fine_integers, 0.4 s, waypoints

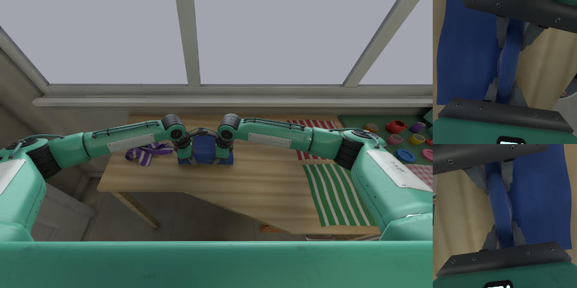R 543 4 759, 0 25 -97, 100 1 1, 30. L 541 93 759, 0 -27 -96, -100 -2 1, 28. Base. Head 0 52. Camera 131 0 1395, 61 0 -79, 0 -100 0
54275,390,75892,-20781,-21032,-2683,3011,54087,9307,75906,20936,-20561,2755,2842,0,0,0,-17,9072

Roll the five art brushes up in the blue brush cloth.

54219,421,75904,-20698,-20656,-2103,2717,54209,9351,75822,20754,-20233,2120,2539,-1,-11,-1,-18,9072
